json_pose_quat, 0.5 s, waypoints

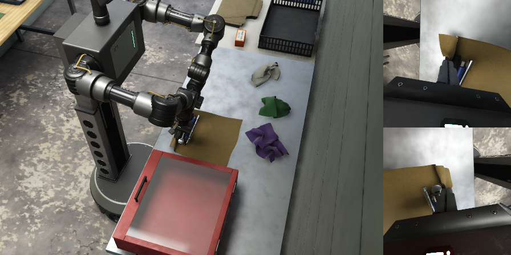R 397 -96 52, -24 -1 -97, -97 -6 24, 2. L 388 68 52, -23 -1 -97, 97 5 -24, 2. Base. Camera 928 -1167 1545, -25 59 -77, 93 36 -3
{"right": {"position": [0.397, -0.096, 0.052], "rotation": [0.084, 0.723, -0.680, -0.086], "gripper": 0.002}, "left": {"position": [0.388, 0.068, 0.052], "rotation": [0.083, -0.683, -0.721, 0.084], "gripper": 0.002}, "base": [0.000, 0.000, 0.000]}

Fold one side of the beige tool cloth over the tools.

{"right": {"position": [0.422, -0.095, 0.053], "rotation": [0.187, 0.702, -0.662, -0.181], "gripper": 0.000}, "left": {"position": [0.413, 0.069, 0.053], "rotation": [0.182, -0.665, -0.701, 0.183], "gripper": 0.001}}
